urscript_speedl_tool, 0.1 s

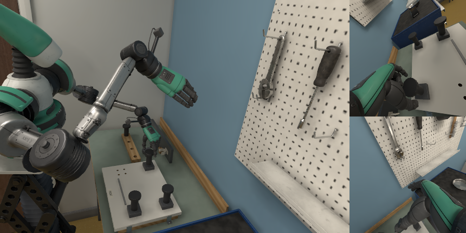R 47 277 775, 25 67 70, 89 13 -44, 96, tips 15 -12 123, 21 106 124, 4 106 125, -13 107 122, -28 104 102. L -54 742 1071, -1 100 -1, -74 0 68, 49, tips 15 -3 124, 15 -90 126, 6 -43 74, -10 -41 65, -22 -40 58. Base. Camera 852, 5 44 90, 99 -11 0

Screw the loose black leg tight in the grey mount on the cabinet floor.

speedl(in_tool([0.000, 0.000, 0.000, 0.00, 0.00, 0.00]), a=5) # right
rq_move(0) # right
set_thumb([0.000, 0.000, 0.000]) # right
set_index([0.000, 0.000, 0.000]) # right
set_middle([0.000, 0.000, 0.000]) # right
set_ring([0.000, 0.000, 0.000]) # right
set_little([0.000, 0.000, 0.000]) # right
speedl(in_tool([-0.002, -0.002, 0.007, 0.03, 0.03, -1.92]), a=5) # left
rq_move(127) # left
set_thumb([0.000, 0.000, 0.000]) # left
set_index([0.000, 0.000, 0.000]) # left
set_middle([0.000, 0.000, 0.000]) # left
set_ring([0.000, 0.011, 0.001]) # left
set_little([0.000, 0.000, 0.000]) # left
set_base([0.000, 0.000, 0.00])
